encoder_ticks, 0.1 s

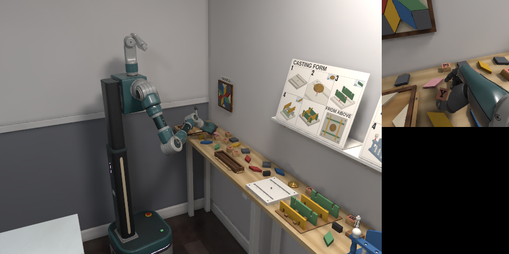R joints 7 31 -29 114 -3 -59 96, 547 -109 56, 43 50 -75, 78 -63 3, 34, tips 15 13 124, 15 81 125, 6 43 74, -10 40 66, -22 39 60. Torso joints 779. Base. Camera -670 -1804 882, 50 79 -36, 84 -54 -2
2133,2399,1714,3342,2018,1380,3144,34,15,13,124,15,81,125,6,43,74,-10,40,66,-22,39,60,779,0,0,2048

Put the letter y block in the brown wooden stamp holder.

2130,2396,1713,3339,2015,1383,3143,34,15,13,124,15,81,125,6,43,74,-10,40,65,-21,39,59,779,0,0,2048
